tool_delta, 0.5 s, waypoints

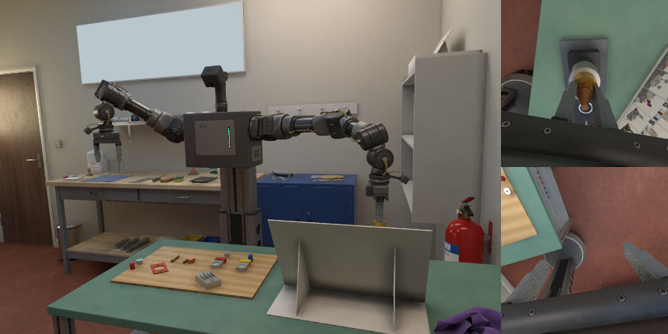R -636 167 1635, 0 100 0, -92 0 39, 110. L 432 366 1249, 0 100 0, -24 0 -97, 24. Base. Camera 557, -1 14 99, 100 4 0

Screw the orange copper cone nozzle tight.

R500500500 L500500500500500627477 B500500500
